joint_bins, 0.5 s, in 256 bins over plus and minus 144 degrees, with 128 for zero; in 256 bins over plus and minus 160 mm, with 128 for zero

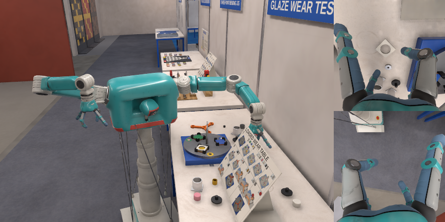R joints 107 91 -80 121 -61 96 -82, 343 -330 333, 0 0 -100, 70 -71 0, 65, tips 0 -39 120, 95 0 110, 0 39 120, -95 0 110. L joints 63 81 -73 77 -83 78 -52, 471 538 109, -2 0 -100, 48 -88 -1, 67, tips 0 40 121, 95 0 110, 0 -40 121, -96 0 109. Torso joints 491. Base. Camera 1638 -314 897, -89 26 -38, 30 95 -4

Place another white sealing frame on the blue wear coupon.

128 128 128 128 128 128 128 132 128 128 128 128 128 128 128 128 128 128 128 128 123 124 127 123 127 122 123 134 128 128 128 128 128 128 128 128 128 128 128 128 128 128 128 128
